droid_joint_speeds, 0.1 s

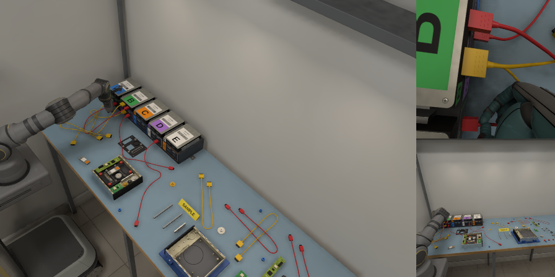R joints 22 67 57 72 128 -52 -16, 627 145 35, 54 61 -58, -36 -45 -81, 0, tips 10 33 89, 17 39 90, 6 38 52. Torso joints 564. Base. Camera -26 -1078 1203, 54 45 -72, 71 -70 10

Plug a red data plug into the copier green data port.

[-0.04, 0.03, 0.00, -0.09, 0.00, -0.03, -0.03, 1.00, 0.000, 0.000, 0.000, 0.000, 0.000, 0.000, 0.000, 0.000, 0.000, 0.000, 0.000, 0.000, 0.00]
